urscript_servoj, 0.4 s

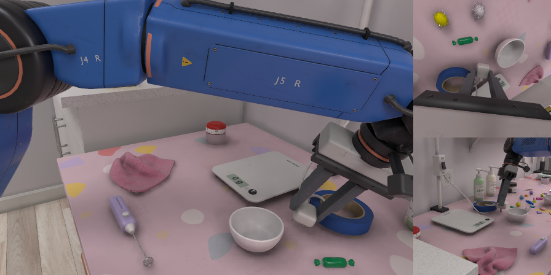R joints 79 29 69 23 100 -77, 508 -764 51, 32 37 -87, -4 92 38, 36. Camera 28 -692 365, 90 22 -38, 25 -97 2
servoj([1.3833, 0.5069, 1.2072, 0.3976, 1.7484, -1.3498])
rq_move(184)

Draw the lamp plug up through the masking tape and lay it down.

servoj([1.2766, 0.5024, 1.1718, 0.1114, 1.7502, -1.5531])
rq_move(204)
